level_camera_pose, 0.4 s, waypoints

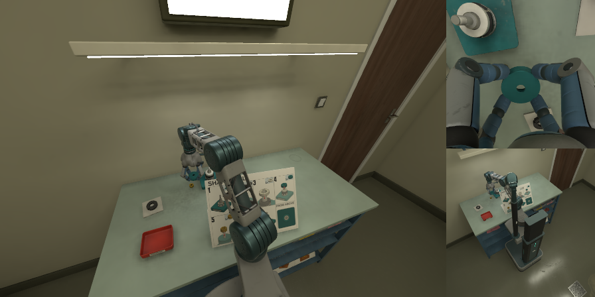R -164 584 605, 0 100 0, -60 0 -80, 51, tips 0 -35 157, 35 0 157, 0 36 157, -35 0 158. Base. Camera 726, 0 56 83, 100 0 0
R459646401500600500440500420051t500500500i500500500m500500500r500500500 B500500500

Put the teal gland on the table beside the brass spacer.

R450665392500600500440500420037t500512496i481500493m500482494r520500493
